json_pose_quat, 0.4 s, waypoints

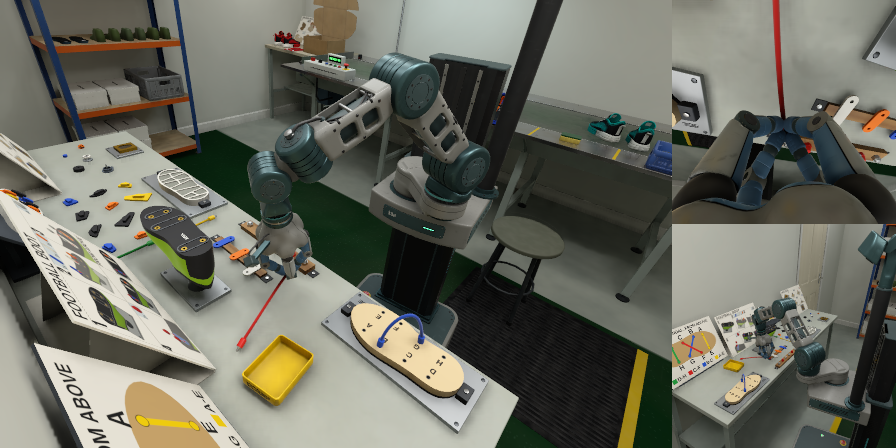R 522 -108 67, -22 -3 -97, -59 -79 16, 9, tips 0 -13 158, 12 0 158, 0 15 155, -9 0 156. Base. Camera 982 288 609, -70 -43 -57, -56 82 7
{"arm": {"position": [0.522, -0.108, 0.067], "rotation": [0.051, 0.941, -0.320, -0.102], "gripper": 0.009, "thumb": [0.000, -0.013, 0.158], "index": [0.012, 0.000, 0.158], "middle": [0.000, 0.015, 0.155], "ring": [-0.009, 0.000, 0.156]}, "base": [0.000, 0.000, 0.000]}

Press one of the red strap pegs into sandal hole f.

{"arm": {"position": [0.542, -0.050, 0.101], "rotation": [0.046, 0.941, -0.320, -0.098], "gripper": 0.000, "thumb": [0.000, -0.008, 0.155], "index": [0.006, 0.000, 0.154], "ring": [-0.005, 0.000, 0.155]}}
